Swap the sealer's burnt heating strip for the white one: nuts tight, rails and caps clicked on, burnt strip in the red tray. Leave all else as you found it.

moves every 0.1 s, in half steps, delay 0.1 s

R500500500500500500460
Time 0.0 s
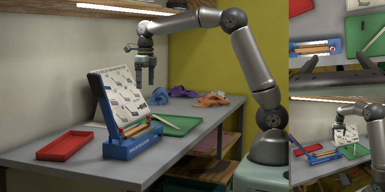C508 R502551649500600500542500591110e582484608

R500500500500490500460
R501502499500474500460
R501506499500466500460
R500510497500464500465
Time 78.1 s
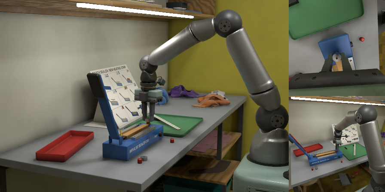C508 R505586641500600500586500449023e575487600

R500500500500398500500
R500500500500400500500
R500500500500400500500
R500500500500398500500
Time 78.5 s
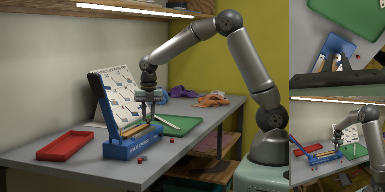C508 R505586641500600500597500525023e577486604

R500500500500398500500
R500500500500398500500
R500500500500398500500
R500500500500400500500
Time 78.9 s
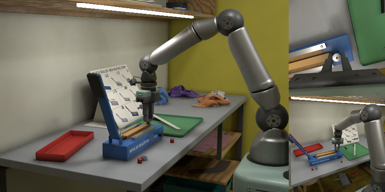C508 R505586641500600500551500586023e579486608

R500500500500400500500
R500500500500398500500
R500500500500398500500e503500506
R500498500500400500500
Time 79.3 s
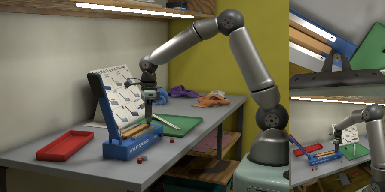C508 R505586641500600500475500597023e580485611

R500498500500400500500
R500498500500398500500
R500498500500398500500
R500498500500398500500
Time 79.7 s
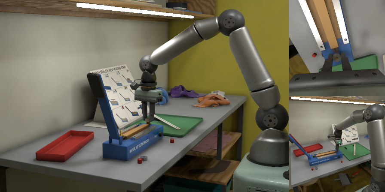C508 R505586641500600500414500551023e581485613

R500498500500398500500
R500498500500400500500
R500498500500400500500
R500498500500406500510
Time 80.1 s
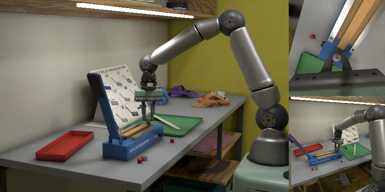C508 R505586641500600500403500475023e582486617

R500498500500442500500
R500498500500480500500
hold
R500502500500508500500
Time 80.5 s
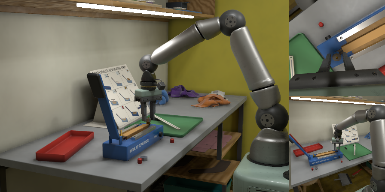C508 R505585641500600500424500435033e583486619

R500502500500546500500
R500500500500584500500
R500500500500600500500
R500500500500604500500
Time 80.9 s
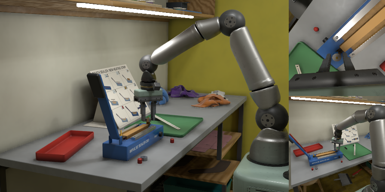C508 R505586641500600500407500464033e582486617

R500500500500604500500
R500500500500604500500
R500500500500604500500
R500500500500604500500
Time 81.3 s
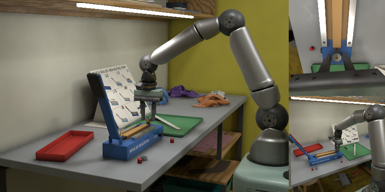C508 R505586641500600500409500542033e581485614

R500500500500604500500
R500500500500604500500
R500500497500604500500
R500500500500604500500
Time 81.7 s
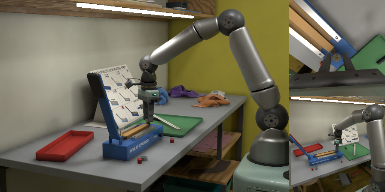C508 R505586641500600500468500595033e580485611

R500500500500604500500
R500500500500602500500
R500500500500604500500
R500500500500604500500e492502479
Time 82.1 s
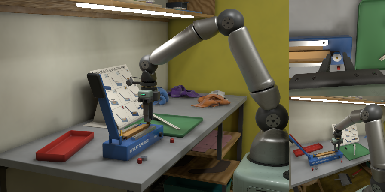C508 R505586641500600500545500589033e579485608

R500500500500604500500
R500500500499604501500
R500500500499602501500
R500500500500602500500
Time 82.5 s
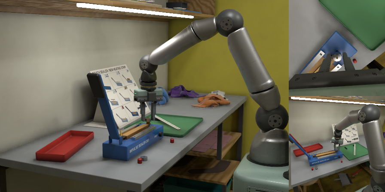C508 R505585641500600500596500529033e577486604

R500502500500604500500
R500500500500604500500
R500500500500604500500
R500500500500604500500
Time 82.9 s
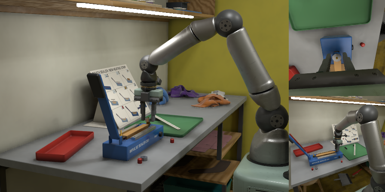C508 R505586641500600500587500451033e576486600

R500500500500604500500
R500500500500604500500e486508474
R500500500500604500500
R500500500500596500500
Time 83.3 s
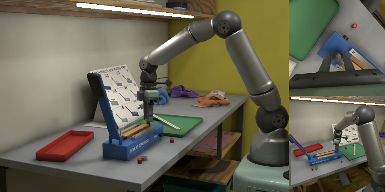C508 R505586641500600500525500403033e573488595

R501502501500558500500
R500500500500518500500
hold
R500500500500500500467
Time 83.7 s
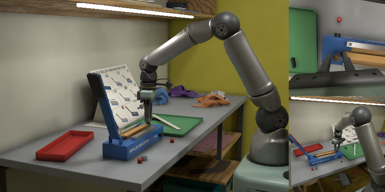C508 R505586641500600500479500402033e572489592

hold
hold
hold
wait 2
R500500500500456500500
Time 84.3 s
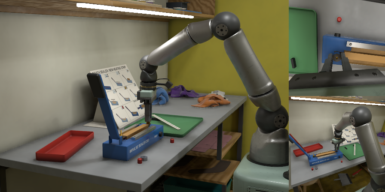C508 R505586641500600500479500402023e572489592

R500500500500412500500
R500500500500398500500
R500500500500398500500
R500500500500398500500
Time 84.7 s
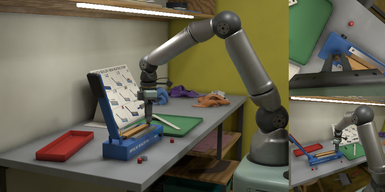C508 R505586641500600500532500405023e573488596

R500500500500396500500
R500500500500398500500
R500500500500398500500
R500500500500398500500
